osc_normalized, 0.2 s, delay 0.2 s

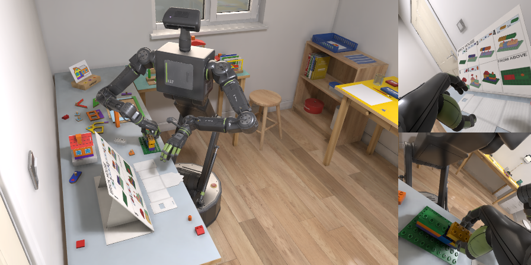R 288 -79 76, 0 1 -100, -66 75 1, 26, tips 15 26 124, 24 67 125, 6 67 125, -10 42 56, -22 41 51. L 456 97 113, 55 -16 -82, -83 -5 -55, 54, tips 15 -12 124, 23 -81 126, 7 -81 125, -10 -40 66, -21 -39 59. Base. Camera 1564 674 1109, -78 -29 -56, -37 93 3

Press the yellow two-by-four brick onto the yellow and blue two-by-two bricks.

[-0.006, -0.013, -0.010, 0.005, -0.005, -0.004, 0.76, 0.000, 0.000, 0.000, 0.000, 0.000, 0.000, 0.000, 0.000, 0.000, 0.000, 0.000, 0.000, 0.000, 0.000, 0.000, 0.000, 0.000, 0.000, 0.000, 0.000, 0.000, -0.13, 0.000, 0.000, 0.000, 0.000, 0.000, 0.000, 0.000, 0.000, 0.000, 0.000, 0.000, 0.000, 0.000, 0.000, 0.000, 0.000, 0.000, 0.000]
